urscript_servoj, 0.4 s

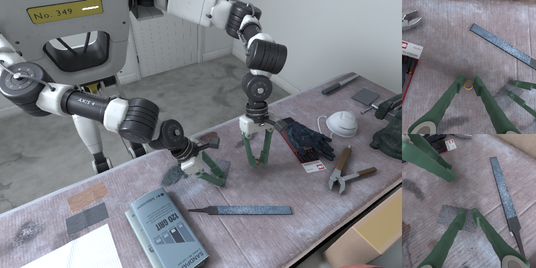R joints 99 -16 -80 35 -48 -9 -114, 700 227 19, 28 54 -79, 89 -46 0, 16. L joints 102 41 -74 75 -74 -20 -71, 724 362 42, 34 -4 -94, -15 -99 -1, 22. Torso joints 470. Camera 1041 -47 647, -60 36 -71, 51 86 1
servoj([1.7362, -0.2880, -1.3957, 0.6063, -0.8334, -0.1550, -1.9816]) # right
rq_move(221) # right
servoj([1.7768, 0.7190, -1.2932, 1.3123, -1.2875, -0.3485, -1.2435]) # left
rq_move(210) # left
set_torso([0.470])

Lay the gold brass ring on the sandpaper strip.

servoj([1.7318, -0.2959, -1.4013, 0.5831, -0.8277, -0.1440, -1.9915]) # right
servoj([1.8121, 0.7441, -1.3528, 1.4807, -1.2860, -0.2552, -1.3544]) # left
rq_move(231) # left
